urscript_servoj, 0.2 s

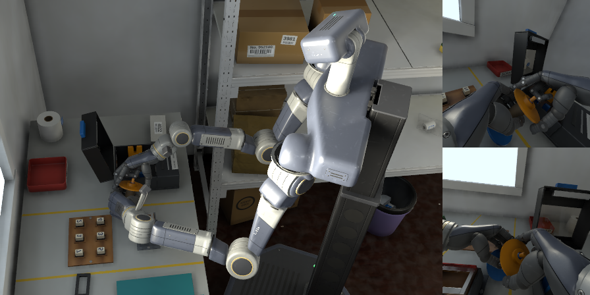R joints -41 37 15 66 9 -50 19, 571 182 90, 0 55 -84, 97 21 14, 76, tips 15 3 124, 23 101 126, 6 88 125, -10 40 66, -21 39 59. L joints 55 31 -51 72 81 -59 -5, 571 195 75, 4 -81 -58, -100 -1 -6, 23, tips 14 -28 124, 21 -66 125, 4 -66 125, -13 -66 121, -28 -63 109. Torso joints 589. Base. Camera 12 1250 1549, 17 -67 -72, -95 -32 7
servoj([-0.7141, 0.6496, 0.2606, 1.1495, 0.1561, -0.8727, 0.3260]) # right
rq_move(52) # right
set_thumb([0.015, 0.003, 0.124]) # right
set_index([0.023, 0.101, 0.126]) # right
set_middle([0.006, 0.088, 0.125]) # right
set_ring([-0.010, 0.040, 0.066]) # right
set_little([-0.021, 0.039, 0.059]) # right
servoj([0.9610, 0.5465, -0.8845, 1.2572, 1.4192, -1.0217, -0.0916]) # left
rq_move(194) # left
set_thumb([0.014, -0.028, 0.124]) # left
set_index([0.021, -0.066, 0.125]) # left
set_middle([0.004, -0.066, 0.125]) # left
set_ring([-0.013, -0.066, 0.121]) # left
set_little([-0.028, -0.063, 0.109]) # left
set_torso([0.589])
set_base([0.000, 0.000, 0.0000])

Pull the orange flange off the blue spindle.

servoj([-0.7136, 0.6501, 0.2606, 1.1495, 0.1567, -0.8743, 0.3255]) # right
rq_move(172) # right
set_thumb([0.017, 0.041, 0.120]) # right
set_index([0.022, 0.084, 0.129]) # right
set_middle([0.006, 0.074, 0.123]) # right
set_ring([-0.010, 0.040, 0.063]) # right
set_little([-0.021, 0.039, 0.056]) # right
servoj([0.9613, 0.5467, -0.8845, 1.2575, 1.4195, -1.0222, -0.0926]) # left
rq_move(233) # left
set_thumb([0.014, -0.059, 0.112]) # left
set_index([0.020, -0.047, 0.119]) # left
set_middle([0.004, -0.054, 0.120]) # left
set_ring([-0.012, -0.061, 0.120]) # left
set_little([-0.027, -0.063, 0.109]) # left
set_base([0.000, 0.000, -0.0002])
